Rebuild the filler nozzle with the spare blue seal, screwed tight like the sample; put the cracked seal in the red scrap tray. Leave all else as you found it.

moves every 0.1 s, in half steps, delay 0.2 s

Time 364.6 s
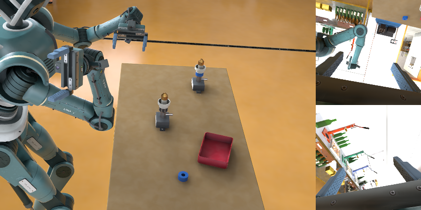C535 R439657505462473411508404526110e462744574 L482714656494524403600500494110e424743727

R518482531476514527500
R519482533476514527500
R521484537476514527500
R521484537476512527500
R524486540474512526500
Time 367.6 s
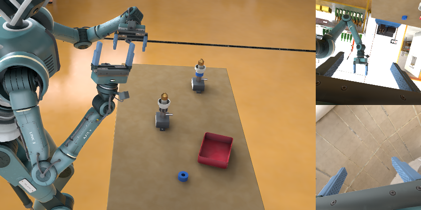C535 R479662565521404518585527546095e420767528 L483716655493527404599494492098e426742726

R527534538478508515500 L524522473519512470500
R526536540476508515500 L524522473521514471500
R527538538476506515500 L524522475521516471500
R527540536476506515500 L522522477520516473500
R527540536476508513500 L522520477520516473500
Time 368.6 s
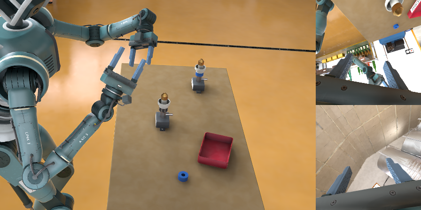C535 R492683585546427551578560515080e415761517 L495726642490563423579457456072e442731714

R522548528476508513500 L522514485522522477500
R520548527474508510500 L522514487522522477500
R521548523474508510500 L522514489521522479500
R521550523474508510500 L524514489523524479500
R519550521474508510500 L524512489523524481500
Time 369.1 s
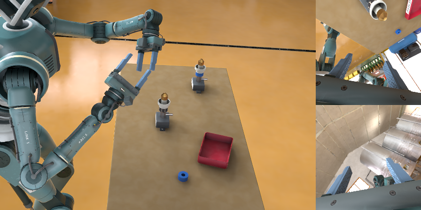C535 R498696592557446562572569494080e415758513 L501730639491579439558454432072e449723707

R519552519472508512500 L524512489523524481500
R520554517470508512500 L524512491523526483500
R520556517470510512500 L523512493523526483500
R522560515470510512500e509492495 L523514493522526485500
R520560513468510511500 L523514493520528485500
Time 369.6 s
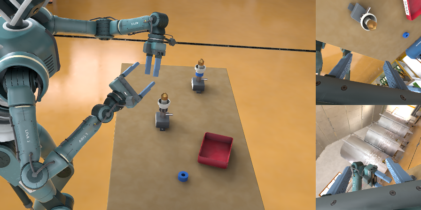C535 R503711597568472568562572468080e417754509 L508734636493592461529465411072e455714698

R521562509466510511500 L523514493520528487500
R519562507466510511500 L523514495520526489500
R518558505466510511500 L521514497520524491500
R516558502466510511500 L521514497518522491500
R514556500466510511500 L519516497515522492500
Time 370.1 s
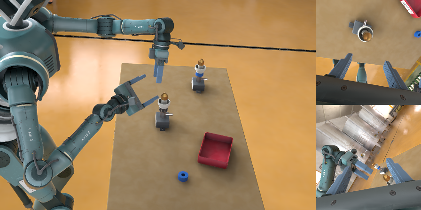C535 R508727599576500566551563441080e421751508 L514738635496598481503481402072e458707689

R514554498464510511500 L519516497513520494500
R513552496464508511500e524488502 L516518498513518494500
R509550495464506511500 L514520498511516496500
R505548495466506511500 L512522500511514496500
R505544495466506511500 L510522500509512497500
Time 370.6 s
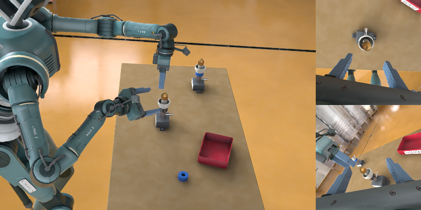C535 R511742598579528555540544420080e427747508 L518743634498600493486493401072e459704681

R503542494464504513500 L510524501507510497500
R499538494464504513500 L508526501506508499500
R497534493464502511500 L506528501504508499500
R495530493464500511500 L504526499504506499500
R493526493466500511500 L504526499
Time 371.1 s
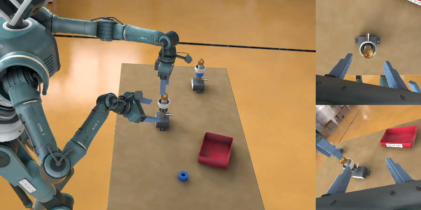C535 R512751596577549541534522409080e435744511 L520749634499600498478498403072e459706677

R491520493468500511500 L502526498502502500500
R493514493474500508500 L502522500
R495508495483500506500 L500516500
R496504497491500503500
L500502502
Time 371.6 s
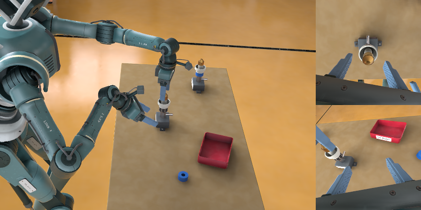C535 R510756595572564526534500406080e441742514 L521755634500600500476500403072e458708675

hold
hold
L500512498500502498470
L502524498
L502530500500502498500
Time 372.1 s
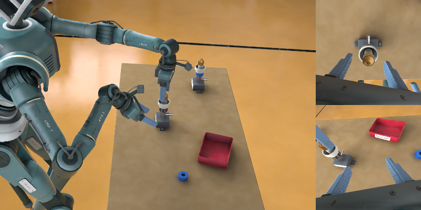C535 R510756594572565525534500406080e442742515 L521756634500600500475500403068e458709676

L500524500
L500514500
hold
R500502500
L500500500500500500460
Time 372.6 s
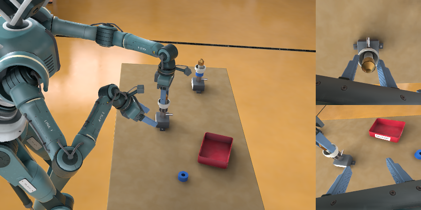C535 R510756594572565526533500406080e442742514 L521761634501600500474500403042e458711676

L500500500500500500460
L500500500500500500461
hold
hold
hold
